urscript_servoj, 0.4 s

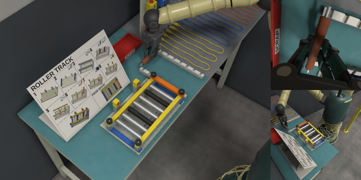R joints 137 30 35 87 -47 -71 130, 822 -264 55, 0 0 -100, -98 19 0, 22. Torso joints 405. Base. Camera 424 652 1151, 27 -51 -82, -88 -47 0
servoj([2.3854, 0.5317, 0.6041, 1.5212, -0.8226, -1.2388, 2.2744])
rq_move(205)
set_torso([0.405])
set_base([0.000, 0.000, 0.0000])

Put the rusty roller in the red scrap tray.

servoj([2.2308, 0.4196, 0.6559, 1.1831, -0.7740, -1.3411, 2.1433])
rq_move(227)
set_torso([0.406])
set_base([0.000, 0.000, -0.0001])
